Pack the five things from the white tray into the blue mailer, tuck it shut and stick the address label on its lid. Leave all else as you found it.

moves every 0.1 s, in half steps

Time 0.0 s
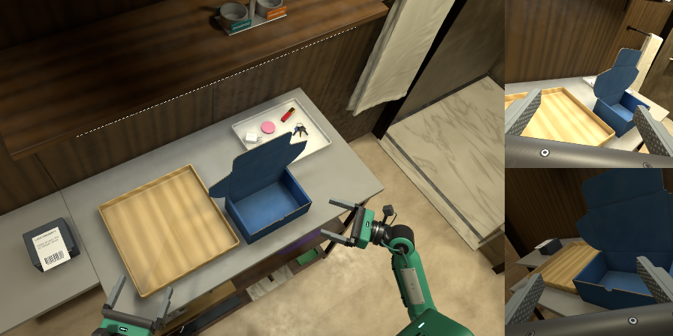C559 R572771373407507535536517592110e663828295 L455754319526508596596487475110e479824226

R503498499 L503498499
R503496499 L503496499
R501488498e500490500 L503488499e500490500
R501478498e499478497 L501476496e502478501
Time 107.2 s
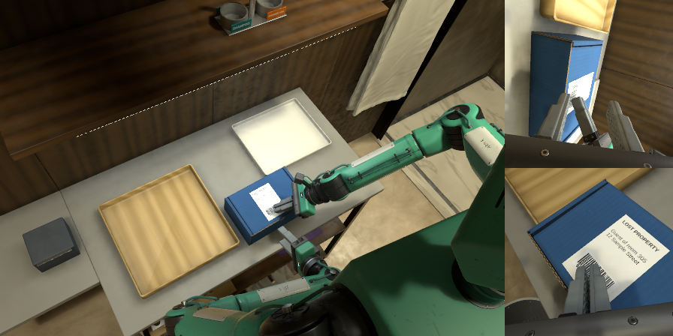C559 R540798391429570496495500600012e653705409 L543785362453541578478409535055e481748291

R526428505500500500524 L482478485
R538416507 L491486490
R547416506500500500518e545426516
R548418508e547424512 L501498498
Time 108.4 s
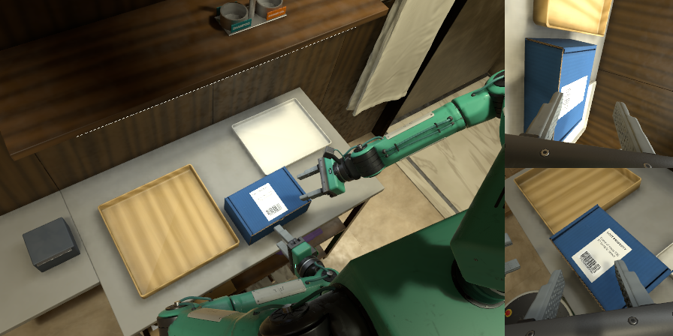C559 R555770394429570497495500600060e669678413 L541782361453541578478409535060e478747290

hold
hold
hold
hold
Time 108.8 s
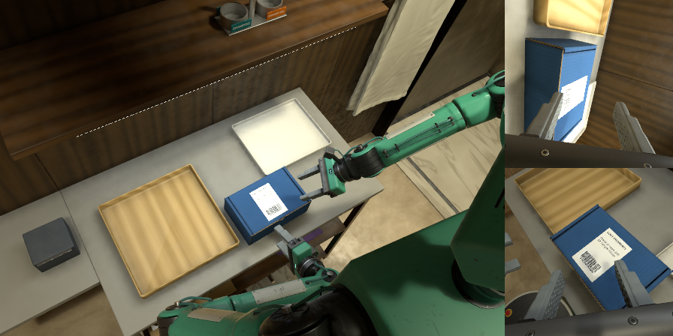C559 R555769394429570497495500600060e669678413 L541782361453541578478409535060e478747290

hold
hold
hold
hold
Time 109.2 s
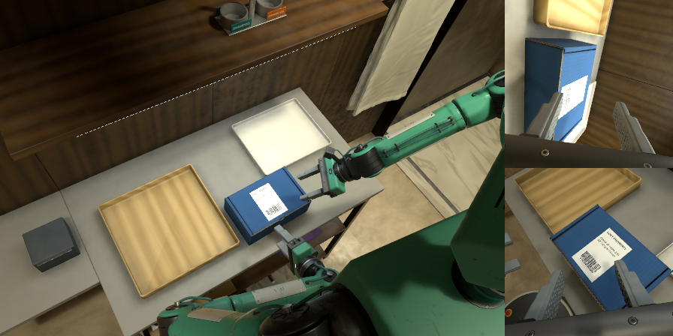C559 R555769394429570497495500600060e669678413 L541782361453541578478409535060e478747290

done
